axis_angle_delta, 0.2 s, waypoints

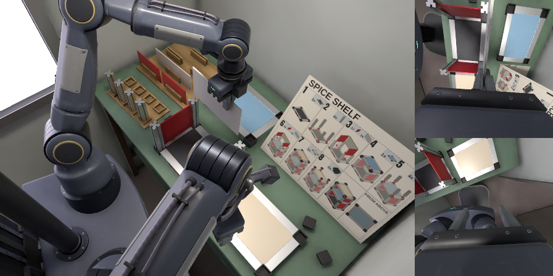R 302 -172 1146, 0 0 -100, 0 -100 0, 70. L 484 136 1051, 0 1 -100, 96 28 0, 3. Base. Camera 211 -342 1746, 22 49 -85, 92 -40 0

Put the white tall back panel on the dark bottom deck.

right position: 0.0 0.0 0.0
left position: -0.4 -1.5 -0.7; rotation: -0.70 0.38 -0.61 0.2; gripper: 0.0
base: 0.0 0.0 0.0
